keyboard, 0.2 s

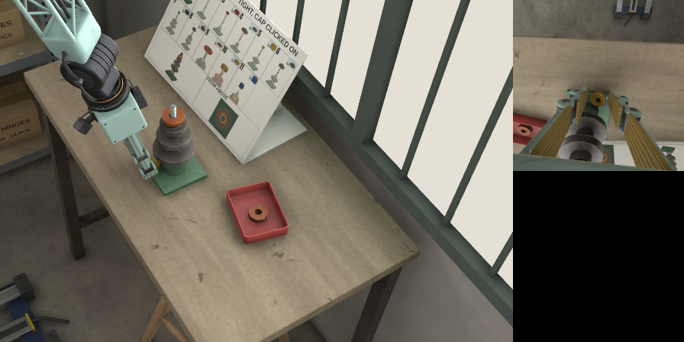R -152 1327 1081, 23 97 12, -47 0 88, 47. Camera 1379, 6 78 62, 100 -7 0

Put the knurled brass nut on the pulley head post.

> d3 f5 w3
